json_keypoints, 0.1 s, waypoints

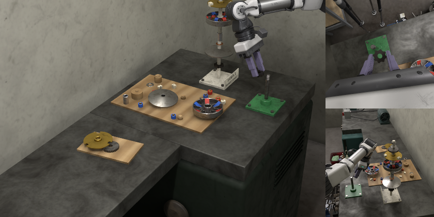R 610 -95 1001, -39 15 -91, 37 93 -1, 36. Base. Camera 463 1551 1856, 25 -81 -52, -96 -27 -3
{"arm": {"points": [657.3, -113.2, 1109.5, 599.7, -120.9, 1000.9, 620.3, -69.2, 1000.5]}, "base": [0.0, 0.0, 0.000]}

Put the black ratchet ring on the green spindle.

{"arm": {"points": [650.6, -113.8, 1111.5, 593.9, -118.3, 1002.8, 613.5, -71.2, 1002.6]}, "base": [-0.3, 0.2, 0.000]}
